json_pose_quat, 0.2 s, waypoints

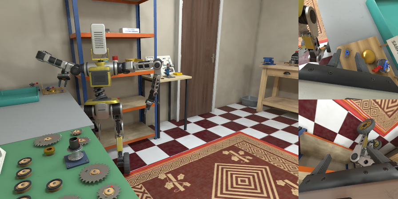R 62 -414 602, 14 32 -94, -91 40 0, 110. L 162 396 882, -63 11 -77, 12 99 4, 44. Base. Camera -1733 -201 1244, 95 -13 -28, -14 -99 -2
{"right": {"position": [0.062, -0.414, 0.602], "rotation": [0.148, -0.537, 0.825, 0.095], "gripper": 0.110}, "left": {"position": [0.162, 0.396, 0.882], "rotation": [0.335, -0.050, -0.940, -0.039], "gripper": 0.044}, "base": [0.000, 0.000, 0.000]}

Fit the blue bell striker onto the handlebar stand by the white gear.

{"left": {"position": [0.158, 0.397, 0.874], "rotation": [0.342, -0.071, -0.937, -0.028]}}
